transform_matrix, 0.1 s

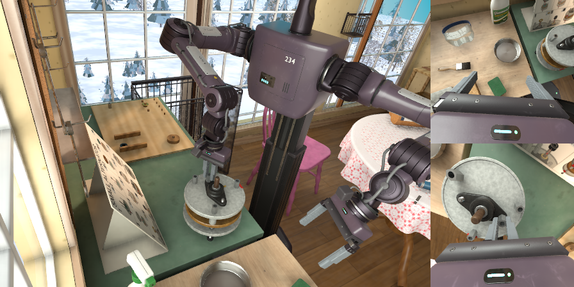R 435 0 170, -1 0 -100, 22 -98 0, 16. L 492 394 258, 44 -36 -83, -64 -77 0, 110. Base. Camera 1032 480 836, -64 -51 -57, -67 73 11
right matrix: 0.975 0.220 -0.007 0.435 0.220 -0.975 -0.003 0.000 -0.007 0.001 -1.000 0.170; gripper: 0.016
left matrix: 0.634 -0.639 0.435 0.492 -0.530 -0.769 -0.358 0.394 0.564 -0.004 -0.826 0.258; gripper: 0.110
base: 0.000 0.000 0.000

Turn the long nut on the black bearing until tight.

right matrix: 0.963 -0.270 0.000 0.437 -0.270 -0.963 -0.003 -0.001 0.001 0.003 -1.000 0.170; gripper: 0.000
left matrix: 0.634 -0.639 0.435 0.492 -0.530 -0.769 -0.357 0.394 0.563 -0.005 -0.826 0.258
